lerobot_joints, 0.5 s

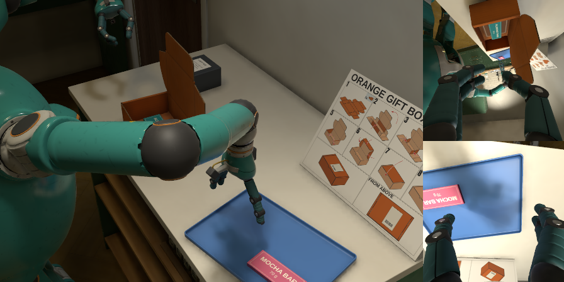R joints 118 96 -123 112 104 -67 -58, 384 -405 113, 0 1 -100, 2 100 1, 126, tips 0 -78 144, 12 77 145, -12 77 145. L joints 87 73 -77 63 -21 93 -19, 495 263 251, -20 -83 -51, 91 -35 22, 30, tips 0 24 146, 12 -23 147, -12 -23 147. Torso joints 480. Base. Camera -221 -1065 947, 50 63 -60, 77 -63 -1
{"right_j1.pos": 118.4, "right_j2.pos": 95.9, "right_j3.pos": -122.6, "right_j4.pos": 112.4, "right_j5.pos": 104.2, "right_j6.pos": -67.0, "right_j7.pos": -58.3, "right_grip.pos": 100, "right_thumb_x.pos": 0.0, "right_thumb_y.pos": -78.5, "right_thumb_z.pos": 143.5, "right_index_x.pos": 11.5, "right_index_y.pos": 77.4, "right_index_z.pos": 144.6, "right_middle_x.pos": -11.5, "right_middle_y.pos": 77.3, "right_middle_z.pos": 144.8, "left_j1.pos": 87.0, "left_j2.pos": 73.0, "left_j3.pos": -77.0, "left_j4.pos": 63.5, "left_j5.pos": -21.5, "left_j6.pos": 92.5, "left_j7.pos": -18.9, "left_grip.pos": 24, "left_thumb_x.pos": 0.0, "left_thumb_y.pos": 24.0, "left_thumb_z.pos": 146.0, "left_index_x.pos": 11.5, "left_index_y.pos": -22.8, "left_index_z.pos": 146.8, "left_middle_x.pos": -11.5, "left_middle_y.pos": -22.8, "left_middle_z.pos": 146.5, "t1.pos": 480.3, "forward.pos": 0.0, "left.pos": 0.0, "turn_left.pos": 0.0}

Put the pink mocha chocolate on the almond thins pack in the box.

{"right_j1.pos": 111.8, "right_j2.pos": 103.8, "right_j3.pos": -122.4, "right_j4.pos": 96.7, "right_j5.pos": 106.5, "right_j6.pos": -68.0, "right_j7.pos": -87.6, "right_grip.pos": 100, "right_thumb_x.pos": 0.0, "right_thumb_y.pos": -79.0, "right_thumb_z.pos": 143.6, "right_index_x.pos": 11.5, "right_index_y.pos": 77.8, "right_index_z.pos": 144.5, "right_middle_x.pos": -11.5, "right_middle_y.pos": 77.4, "right_middle_z.pos": 144.1, "left_j1.pos": 87.2, "left_j2.pos": 73.2, "left_j3.pos": -76.9, "left_j4.pos": 63.7, "left_j5.pos": -21.5, "left_j6.pos": 92.5, "left_j7.pos": -18.8, "left_grip.pos": 24, "left_thumb_x.pos": 0.0, "left_thumb_y.pos": 24.6, "left_thumb_z.pos": 146.5, "left_index_x.pos": 11.5, "left_index_y.pos": -23.1, "left_index_z.pos": 146.9, "left_middle_x.pos": -11.5, "left_middle_y.pos": -23.0, "left_middle_z.pos": 146.9, "t1.pos": 479.3, "forward.pos": 0.0, "left.pos": 0.0, "turn_left.pos": 0.0}
